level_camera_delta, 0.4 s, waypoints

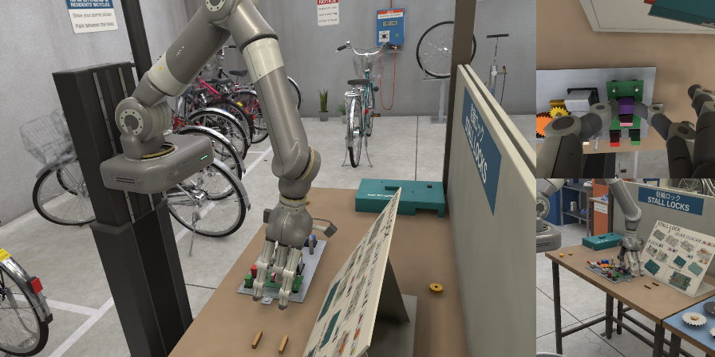R -12 555 762, -15 99 1, -40 -5 -91, 14, tips 0 -19 174, 30 96 176, 0 19 177, -30 97 176. Base. Camera 599, -4 38 93, 99 10 0

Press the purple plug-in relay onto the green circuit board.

R500500500500500500486t500499500i500500500m500499500r500500500 B500500500
